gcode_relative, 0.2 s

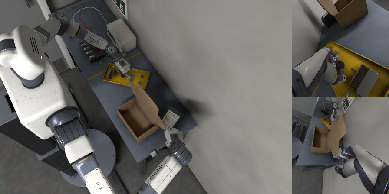R 421 -383 1073, 0 0 -100, 46 89 0, 24, tips 15 27 124, 21 66 125, 5 66 125, -12 67 122, -27 69 109. L 487 190 804, 0 0 -100, -30 95 0, 15, tips 16 -25 107, 17 -67 107, 6 -43 64, -9 -41 58, -21 -40 52. Base. Camera 147 -581 2230, 24 36 -90, 84 -54 2

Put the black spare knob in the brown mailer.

T1 G91 G1 X0.0 Y0.0 Z0.0 A0.0 B0.0 C0.0 S24.1
T2 G91 G1 X-2.0 Y-2.3 Z20.6 A0.0 B0.0 C0.2 S0.4
T2 M100 (thumb) -0.1 -1.0 -0.2
T2 M100 (middle) 0.0 -1.0 -0.5
T2 M100 (ring) -0.9 -0.7 -0.7
